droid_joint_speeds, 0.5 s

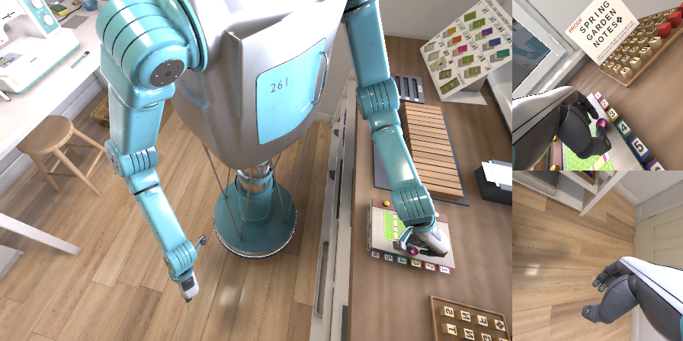R joints -22 18 7 79 2 -47 7, 145 -444 619, -51 -21 -84, 86 -24 -46, 40, tips 15 19 125, 21 74 125, 4 75 126. L joints 40 0 -48 57 -10 -71 75, 558 91 797, 0 0 -100, -88 -47 0, 8, tips 17 -30 106, 18 -63 108, 6 -43 74. Torso joints 382. Base. Camera 396 -347 1464, -41 37 -84, 67 74 0

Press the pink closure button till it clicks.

[0.00, 0.00, 0.00, 0.00, 0.00, 0.00, 0.00, 0.58, 0.000, 0.000, 0.000, 0.000, 0.000, 0.000, 0.000, 0.000, 0.000, 0.00, -0.02, 0.00, -0.07, -0.01, 0.05, 0.02, 1.00, 0.001, -0.012, 0.000, -0.001, 0.006, 0.000, 0.000, 0.000, 0.000, 0.000, 0.000, 0.000, 0.000]
